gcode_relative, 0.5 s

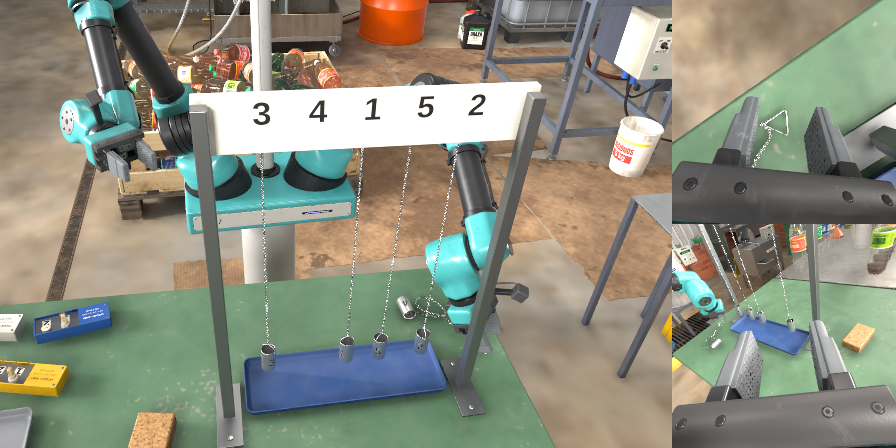R 538 -298 331, 85 53 -7, 53 -85 0, 45. L 808 324 42, 32 42 -85, 70 -71 -9, 44. Camera 1525 -184 910, -78 21 -60, 23 97 4

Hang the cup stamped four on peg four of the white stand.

T1 G91 G1 X-0.3 Y-0.3 Z0.0
T2 G91 G1 X-8.9 Y-3.8 Z0.7 A-11.4 B13.0 C-31.3 S59.6
